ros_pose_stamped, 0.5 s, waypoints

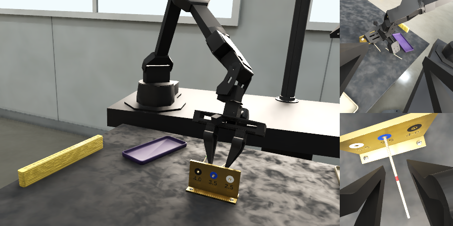R 487 -198 843, 42 -10 -90, -18 -98 2, 27. L 283 39 1107, 38 -85 -37, -91 -42 3, 66. Camera 1075 -161 1130, -93 -23 -29, -26 97 4
right_pose: {position: {x: 0.4871, y: -0.1983, z: 0.8434}, orientation: {x: 0.971, y: -0.085, z: 0.220, w: 0.031}}
right_gripper: {position: 0.0274}
left_pose: {position: {x: 0.2834, y: 0.0393, z: 1.1071}, orientation: {x: 0.702, y: -0.436, z: 0.467, w: 0.314}}
left_gripper: {position: 0.0660}

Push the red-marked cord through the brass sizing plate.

right_pose: {position: {x: 0.4535, y: -0.1914, z: 0.8314}, orientation: {x: 0.951, y: -0.074, z: 0.299, w: 0.031}}
right_gripper: {position: 0.0272}
left_pose: {position: {x: 0.2834, y: 0.0395, z: 1.1068}, orientation: {x: 0.702, y: -0.437, z: 0.467, w: 0.314}}
